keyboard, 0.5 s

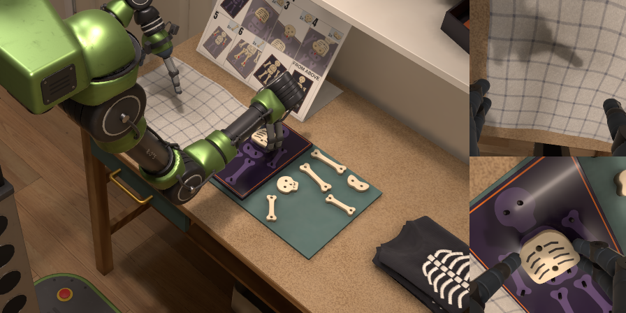R 185 1394 1364, 2 100 2, 33 1 -95, 60, tips 0 -39 145, 12 36 146, -12 41 146. L -111 1335 1510, 0 100 0, 78 0 -63, 126, tips 0 75 145, 12 -74 147, -12 -74 147. Base. Camera 2248, 5 73 68, 100 -7 0

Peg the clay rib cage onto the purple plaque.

R> f2 w2 e1 x15
